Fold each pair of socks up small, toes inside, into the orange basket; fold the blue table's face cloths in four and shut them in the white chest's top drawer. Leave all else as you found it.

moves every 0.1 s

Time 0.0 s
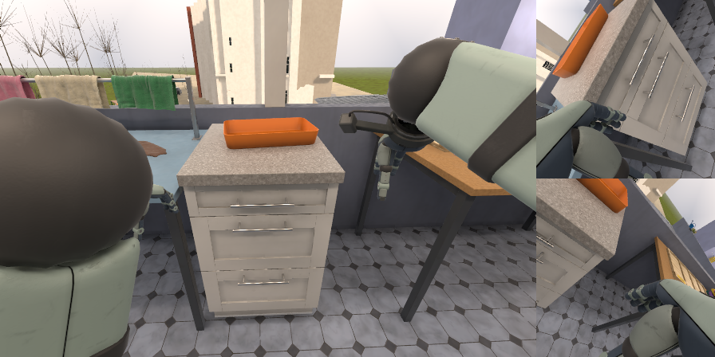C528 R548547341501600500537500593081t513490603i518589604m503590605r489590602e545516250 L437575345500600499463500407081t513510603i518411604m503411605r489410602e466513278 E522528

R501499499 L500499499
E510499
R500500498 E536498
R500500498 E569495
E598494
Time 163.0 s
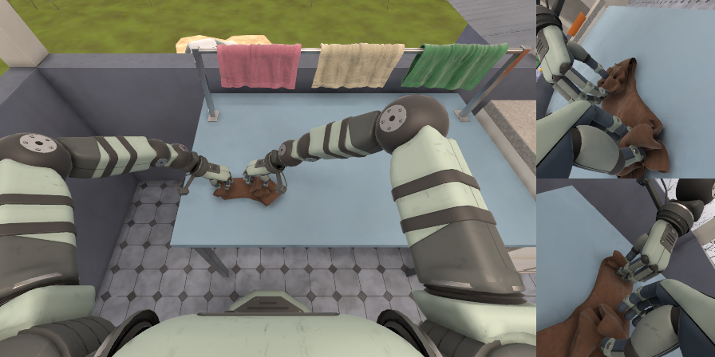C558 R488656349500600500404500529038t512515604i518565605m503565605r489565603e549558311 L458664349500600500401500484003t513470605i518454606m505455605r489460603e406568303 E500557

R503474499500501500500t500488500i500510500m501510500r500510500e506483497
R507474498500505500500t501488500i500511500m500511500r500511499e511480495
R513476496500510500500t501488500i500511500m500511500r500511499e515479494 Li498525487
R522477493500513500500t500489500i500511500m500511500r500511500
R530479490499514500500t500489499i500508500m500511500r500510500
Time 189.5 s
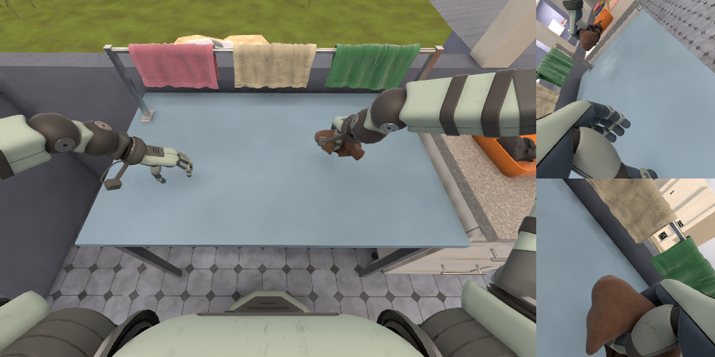C558 R544620360500600506501494600009t512523605i517545605m502543606r489539602e579531292 L433628336501600500406500465056t512495604i518426605m503427605r489426602e377549273 E500557

B500427500
B500426500
B500426501
B500426501
B500426501
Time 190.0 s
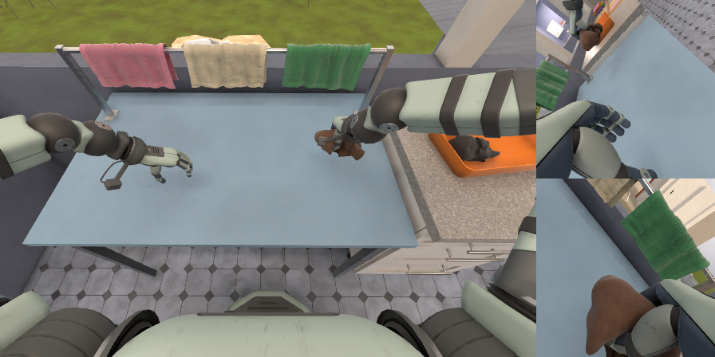C558 R544620360500600506501494600009t512523605i517545605m502543606r489539602e578531292 L433628336500600500406500465056t512495604i518426605m503427605r489426602e377549273 E500557

B500427500
B500427500
B500428500
B500429501
B500432501
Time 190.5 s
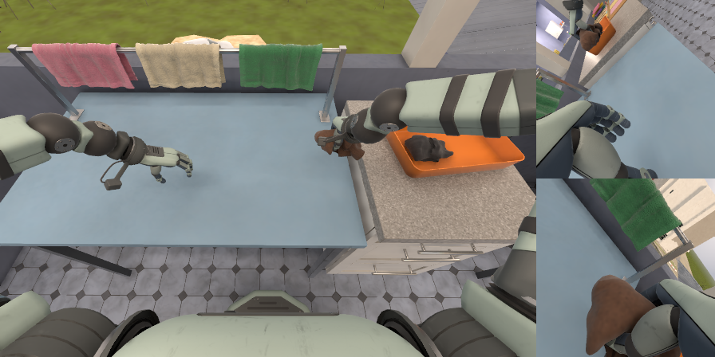C558 R543620360500600506501494600009t512523605i517545605m502543606r489539602e578531292 L433628336500600500406500465056t512495604i518426605m503427605r489426602e377549273 E500557

B500434501
B500437500
B499441500
B499445500
B500448501
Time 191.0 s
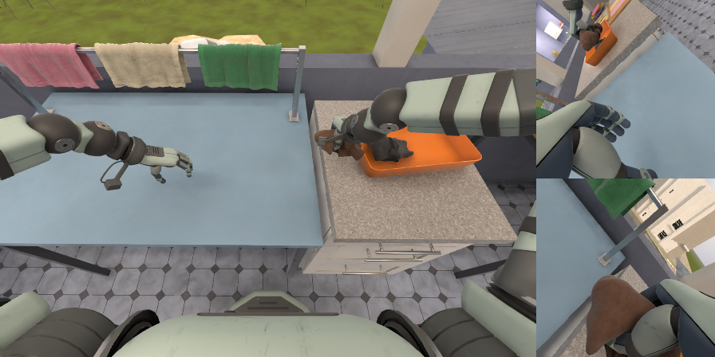C558 R543620360500600506501494600009t512523605i517545605m502543606r489539602e579531292 L433627336500600500406500465056t512495604i518426605m503427605r489426602e377549273 E500557

B500452501
B500456500
B500461500
B500466500
B500472500
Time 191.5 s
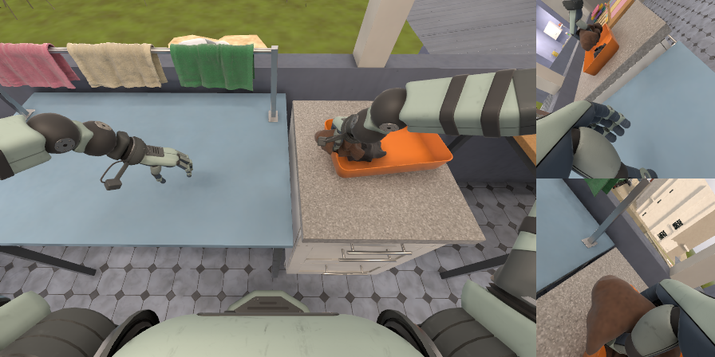C558 R543620360500600506501494600009t512523605i517546605m502543606r489539602e579531292 L433627336500600500406500465056t512495604i518426605m503427605r489426602e378549273 E500557

B500477500
B500482500
B500487500
B500492500
hold
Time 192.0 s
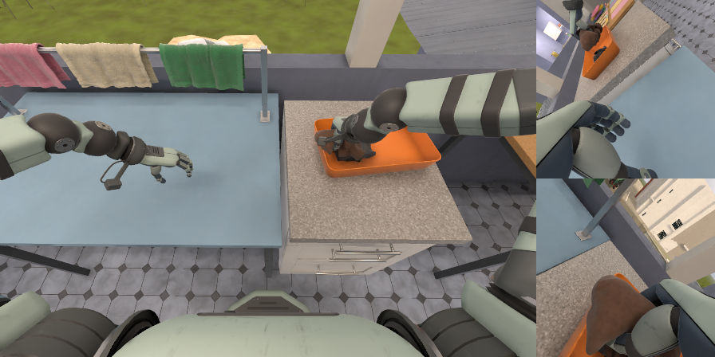C558 R543620360500600506501494600009t512523605i517546605m502543606r489539602e581531292 L433627336500600500406500465056t512495604i518426605m503427605r489426602e380549273 E500557

hold
hold
R510499502
R522499506500499500500
R530500508
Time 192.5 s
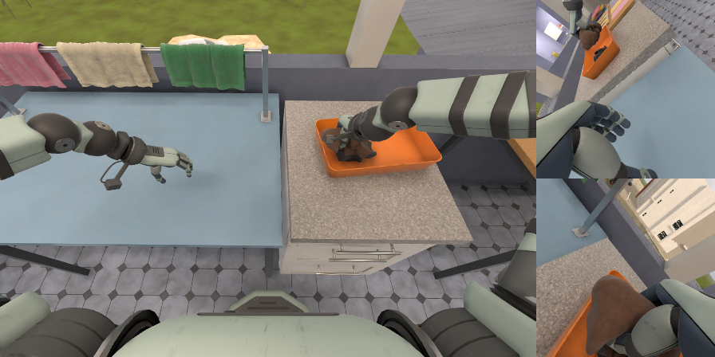C558 R549620362500600506500494600009t512523605i517546605m502543606r489539602e585532291 L433628336501600500406500465056t512495604i518426605m503427605r489426602e381549273 E500557

R531500509
R532500510500499500500
R534499511500498500500
R535499511
R537500511501499500500
